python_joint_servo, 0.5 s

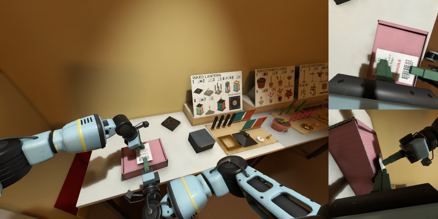R joints 73 8 -112 98 -37 -92 18, 456 50 845, 98 18 -10, 10 0 99, 0. L joints 97 27 -95 87 82 -61 -20, 537 68 848, 9 -29 -95, -98 -19 -4, 0. Torso joints 452. Base. Camera 171 -10 1380, 79 -9 -61, -12 -99 0
right.servo_j([1.270, 0.147, -1.954, 1.714, -0.644, -1.600, 0.313])
right.gripper.move(0.000)
left.servo_j([1.702, 0.472, -1.658, 1.511, 1.435, -1.064, -0.345])
left.gripper.move(0.000)
torso.move(0.452)
base.move(0.000, 0.000, 0.000)

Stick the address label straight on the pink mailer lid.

right.servo_j([1.277, 0.152, -1.948, 1.738, -0.638, -1.606, 0.298])
right.gripper.move(0.012)
left.servo_j([1.707, 0.468, -1.683, 1.503, 1.444, -1.047, -0.347])
